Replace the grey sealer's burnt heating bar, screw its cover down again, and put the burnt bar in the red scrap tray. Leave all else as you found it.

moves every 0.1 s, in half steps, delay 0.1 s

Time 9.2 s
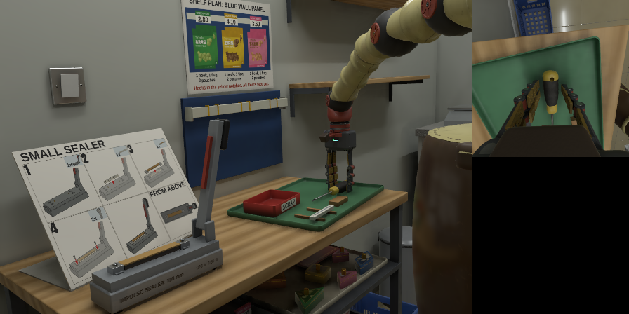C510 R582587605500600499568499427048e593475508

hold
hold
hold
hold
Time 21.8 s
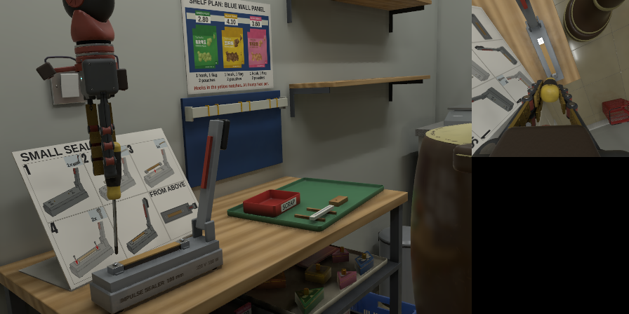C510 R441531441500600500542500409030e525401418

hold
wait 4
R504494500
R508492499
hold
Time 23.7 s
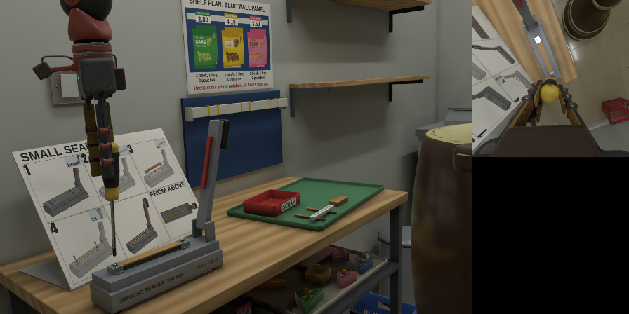C510 R440531437500600500541500409030e525401417

R499506490
R502502498
R504504500
R504508500500492500500
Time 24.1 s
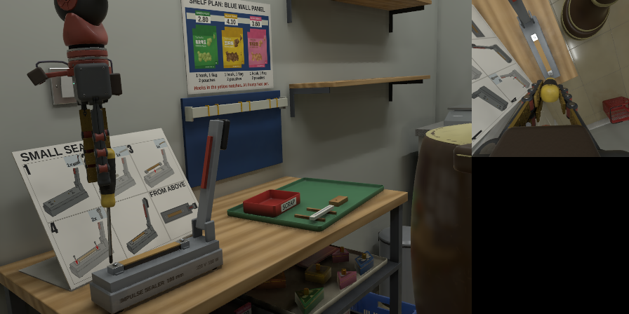C510 R440533435500600500540500408030e524402416

R504506498500456500500
R506500495500418500500
R508500495500400500500
R508500495500396500500
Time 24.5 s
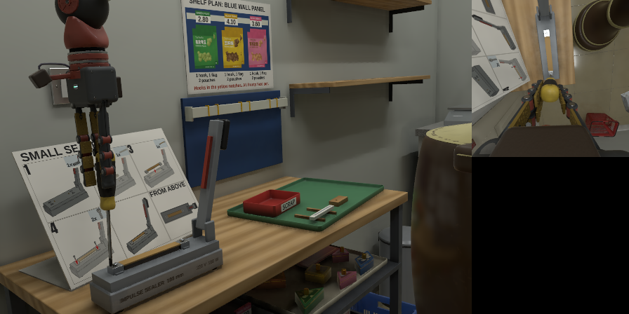C510 R440534435499600500573501431030e524403415

R508500497498394498500
R508500497500394498500
R508500497500394498500
R510498497500394498500
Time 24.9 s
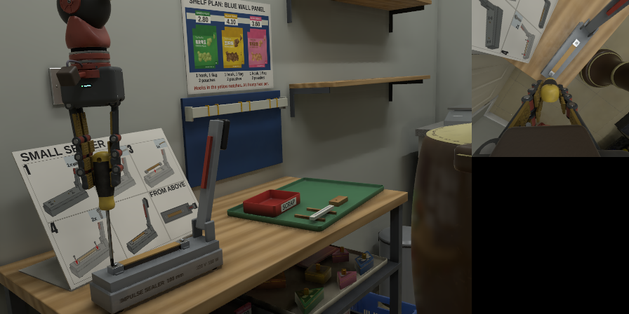C510 R440534435499600500600501502030e524402415

R510498499500396496500
R510498501500396496500
R510498501500394496500
R510498503502394498500
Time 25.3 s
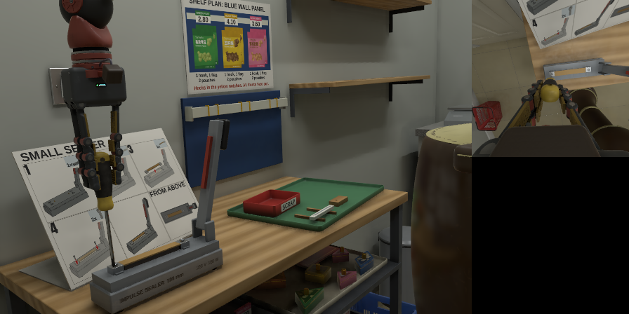C510 R441534434498600499570502572030e525402415

R506498503502394498500
R504498504502394500500
R504498504502394500500
R504498504500396500500
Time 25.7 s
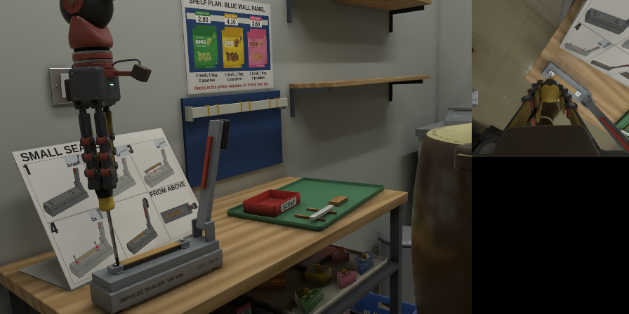C510 R442534435500600499499501600030e525402416

R505498506502396502500
R503498506502394502500
R501498506502394502500
R498498504502394502500
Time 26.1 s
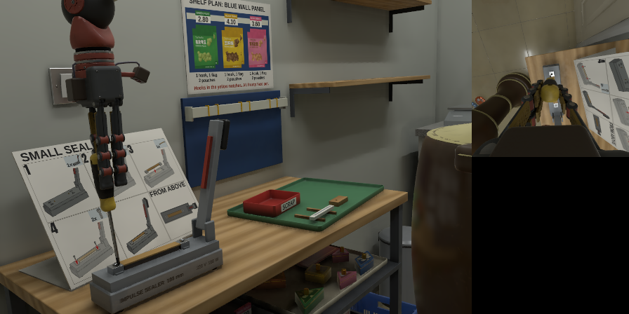C510 R442534436501600498429502570030e525403416

R498498502502394504500
R498498502500394504500
R498498502500396504500
R498498500500396504500
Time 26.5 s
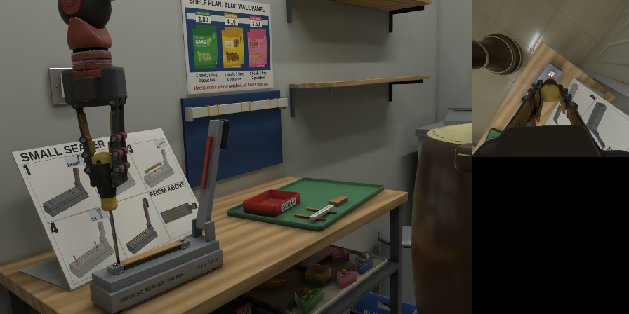C510 R441534436502600499400502500030e524404416

R498498498498394504500
R498498498498394504500
R498498496498396504500
R498498496498402504500
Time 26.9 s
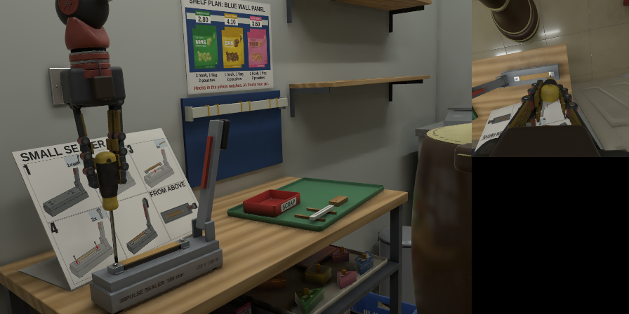C510 R441534437502600500428501430030e524404416

R502498496498438502500
R502498496496476502500
hold
hold
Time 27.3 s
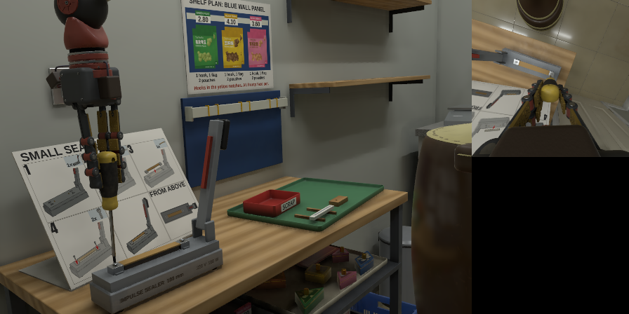C510 R440534436501600501460501409030e524404416

R502484496
R504472498498504502500
R508466501498518502500
R513472509500532500500
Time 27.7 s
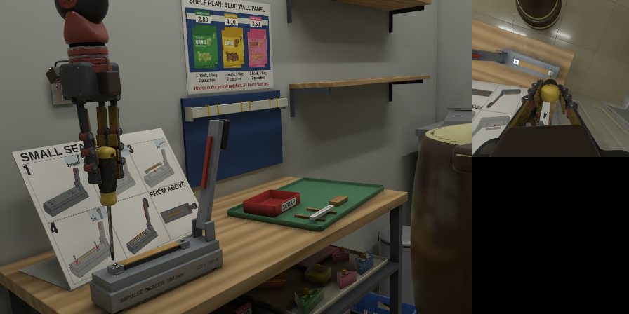C510 R440532436500600500458500409030e525403415

R513488511500538500500
R511500509500544500500
R508504503502568500500
R504498500502592500500
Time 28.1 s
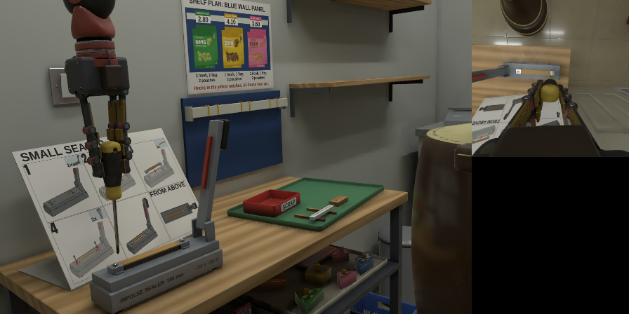C510 R442531438500600500432500427030e527401416

R502494498502604500500
R504496500502606500500
R504496500502606500500
R504496500502606500500
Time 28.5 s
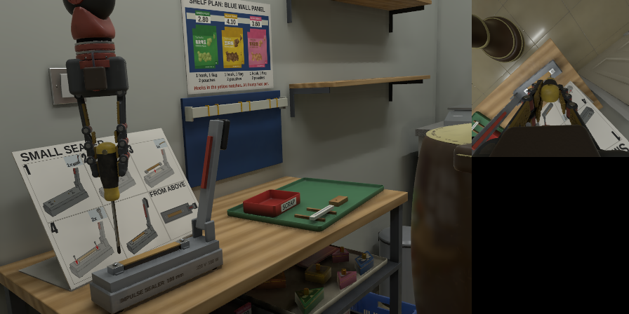C510 R442531438500600500400500494030e527401416

R502496500500606500500
R502496498500606500500
R504496498502606500500
R504496498502606500500
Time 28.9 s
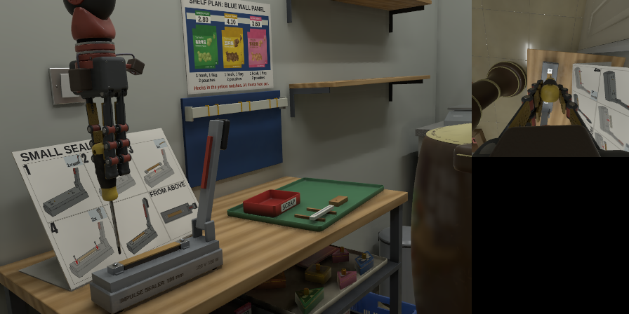C510 R442531438500600500425500567030e527401417

R504496500502608500500
R504494500500608500500
R502496500500606500500
R502496500502606500500
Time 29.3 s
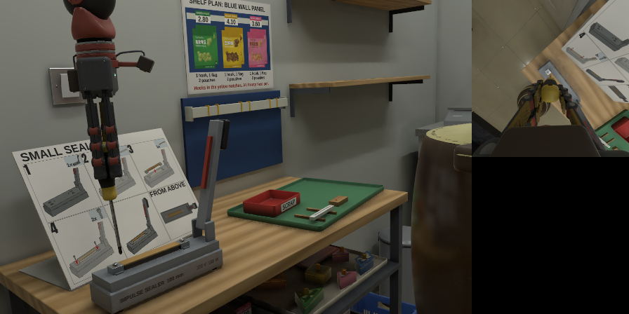C510 R442531438500600500495500600030e527401416

R504496500502606500500
R504494498502606500500
R504494498500608500500
R504496498500608500500
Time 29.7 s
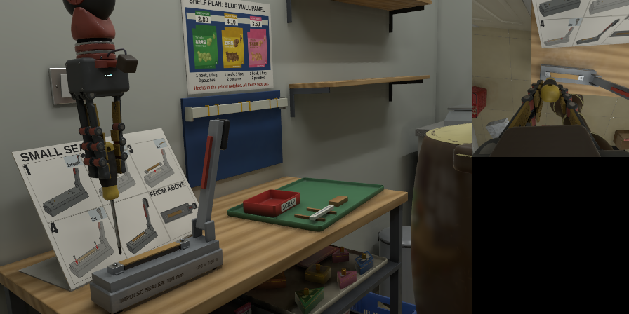C510 R442531438500600500567500574030e527401416

R504496500502606500500
R502496500502606500500
R502494498502606500500
R504496498502608500500
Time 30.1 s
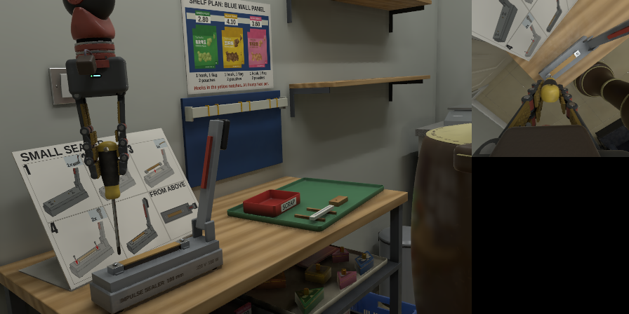C510 R442531438500600500600500505030e527401416

R504496500502608500500
R504496500502606500500
R504496500502606500500
R504496498502600500500
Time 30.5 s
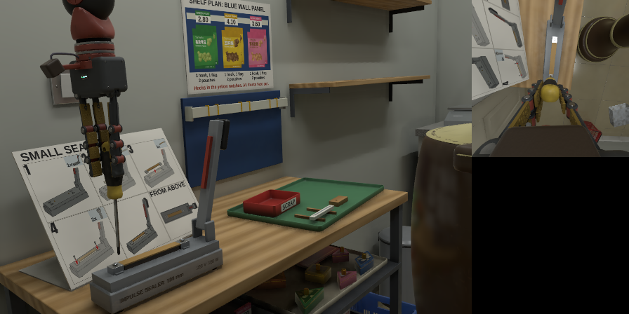C510 R442531438501600500574500432030e527401416

R504494498500564502500
hold
R504496500
hold
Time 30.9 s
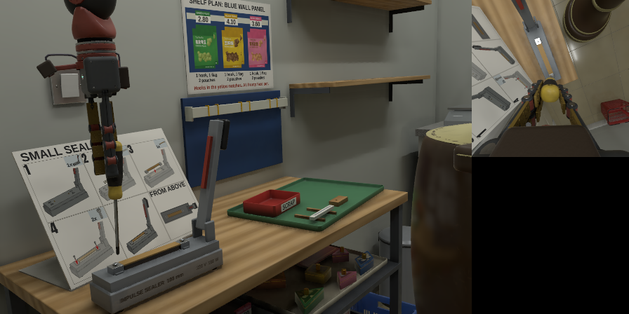C510 R442531438500600500543500410030e527401416

hold
hold
hold
R504494498500502500500
hold
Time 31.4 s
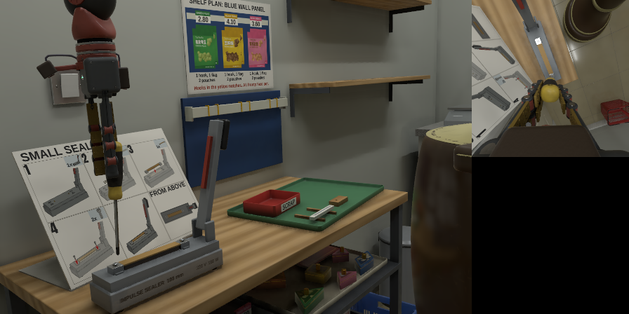C510 R442531438500600500543500410030e527401417

hold
R502496500
hold
hold
hold
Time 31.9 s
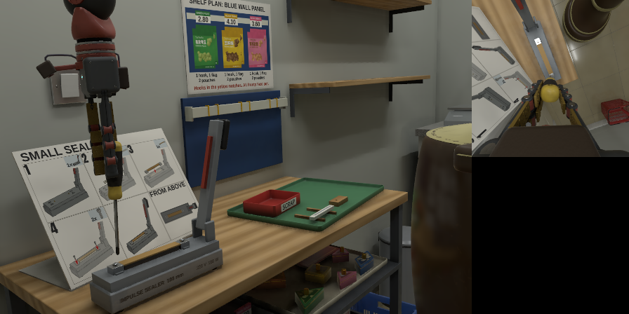C510 R442531438500600500543500410030e527401417

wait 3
R501498492500484500500
R499500488500468500500
R499504488500462500500
R501508492500462500500
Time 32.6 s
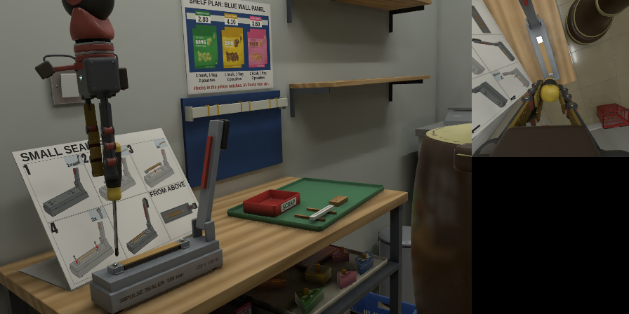C510 R442531437500600500553500415030e527402416

R502506496500454500500
R502502498500452500500
R502504500500468502500
R504508500500480502500
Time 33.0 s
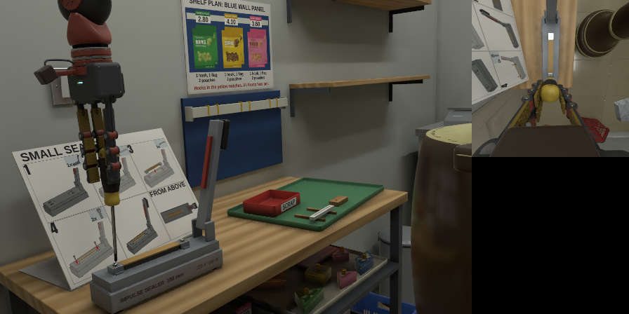C510 R441533436501600500577500436030e526403415

R502506500498452500500
R502502500500414500500
R502502500500394500500
R502502500500390500500
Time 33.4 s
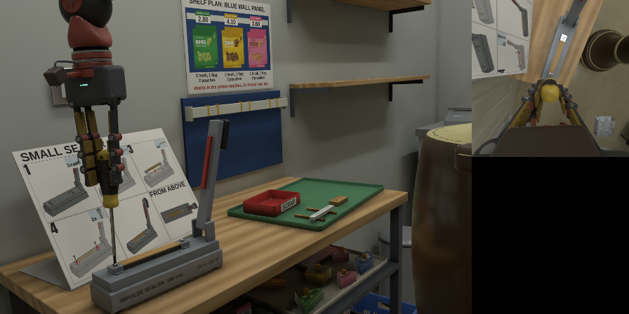C510 R441534436500600500595500469030e525404416

R500502500500388500500
R500502498500388500500
R502500498500388500500
R502500498500388500500
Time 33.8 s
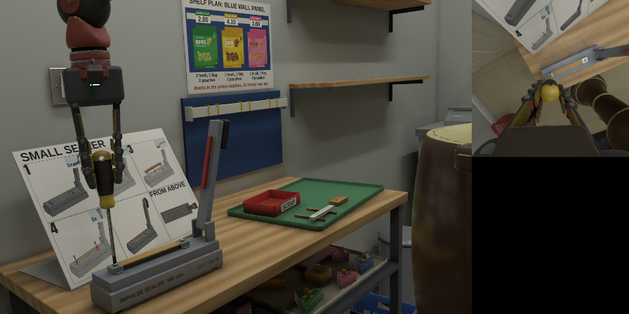C510 R440534436500600500588500548030e525404416

R504500498498388500500
R504500496500388500500
R504500496500388500500
R504500496500388500500
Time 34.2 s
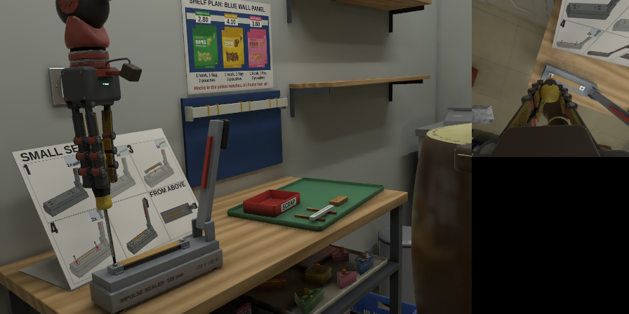C510 R440534436500600500524500597030e525404416

R506500497500390500500
R506500497500390502500
R506500497500388500500
R506500497500388500500
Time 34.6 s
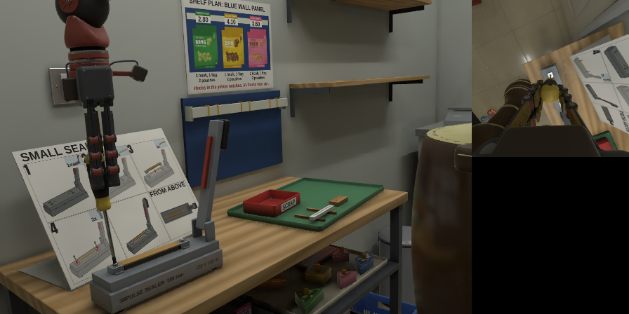C510 R440534435500600500446500584030e525404415

R506500497500388500500
R508502497500388502500
R508502497500388502500
R506500499500388500500
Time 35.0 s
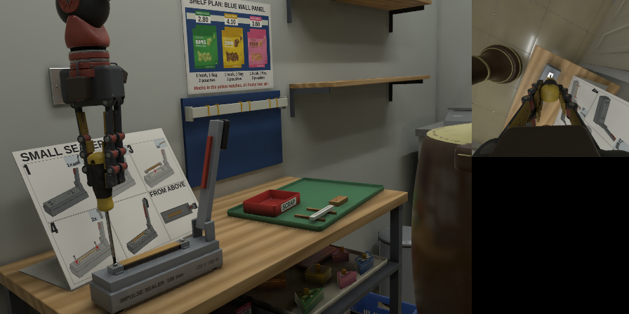C510 R441534435500600500402500517030e525404415

R506502499500388500500
R506502499500388500500
R508502499498390502500
R506500501498396502500
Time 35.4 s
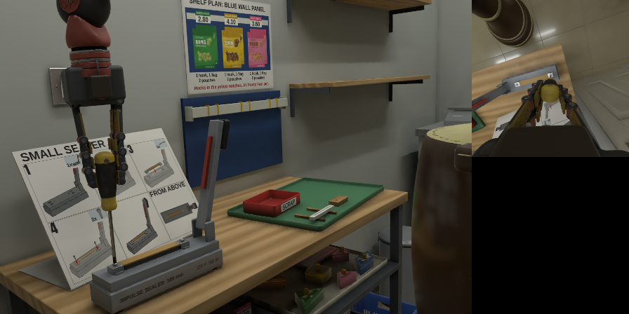C510 R441534435501600500420500439030e525404415

R506502499500434502500
R504502498500476500500
R504502498500496500500
hold
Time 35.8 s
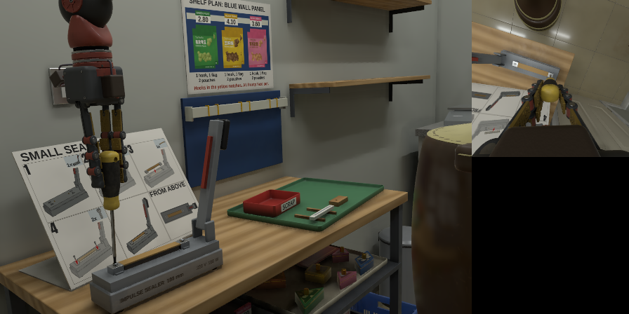C510 R441534435500600500459500409030e525404415

Re488502501
hold
hold
R504496498
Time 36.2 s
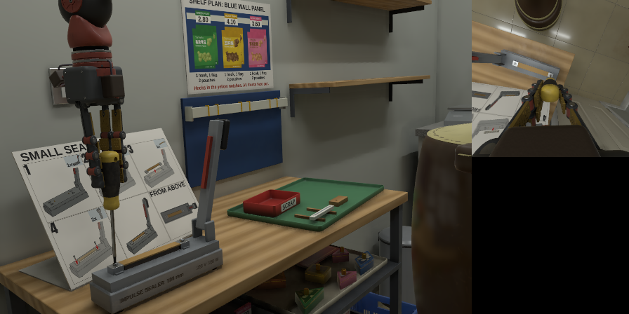C510 R441534435500600500459500409030e525403415

R504492498500508500500
R504492498500548500500
R504492496502588500500
R504494496502608500500
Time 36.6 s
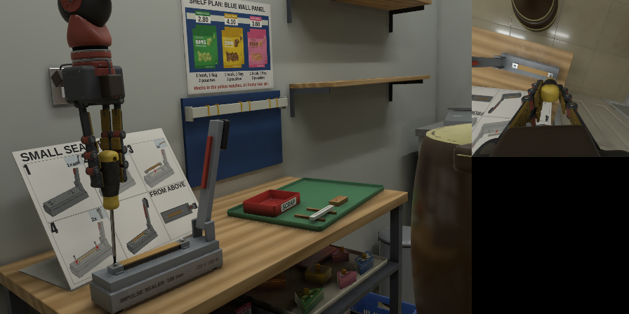C510 R441534435500600500447500415030e525403415

R502494496502612500500
R500496498502612500500
R498496498502612500500
R500496500502612500500
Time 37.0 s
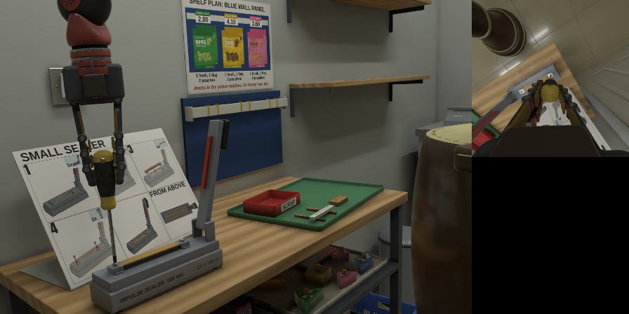C510 R441533435500600500402500480030e525403415

R500494500502612500500
R500494500502612500500
R500496500502614500500
R502496502500614500500
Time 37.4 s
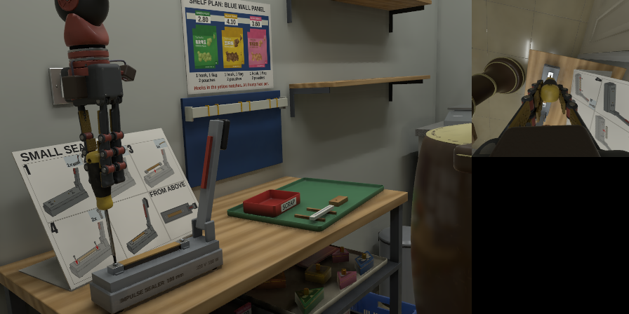C510 R440533435500600500419500559030e525403415

R502496502500612500500
R502494502502612500500
R502496502502612500500
R504496502502612500500
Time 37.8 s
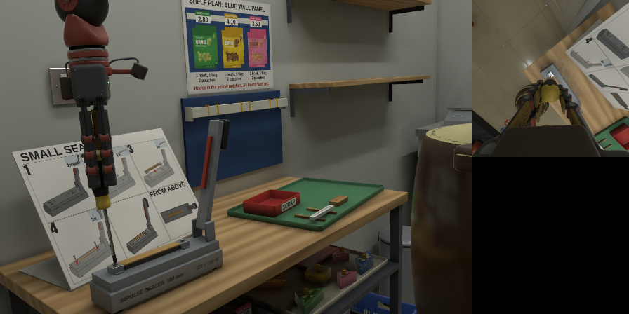C510 R440534435501600500489500599030e525404415

R504496502502614500500
R506494501502614500500
R506496501502612500500
R506496501502612500500
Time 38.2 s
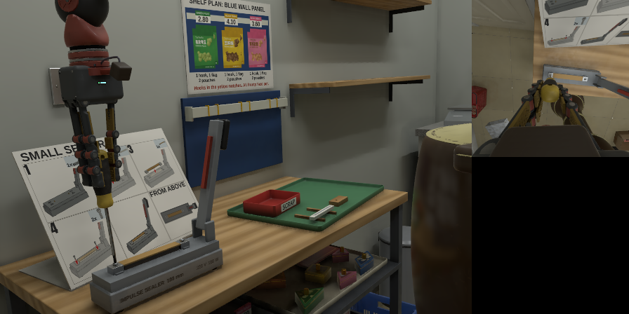C510 R440534436500600500567500575030e525404415

R506496501502612500500
R506496499502612500500
R506496499502614500500
R506496497502614500500
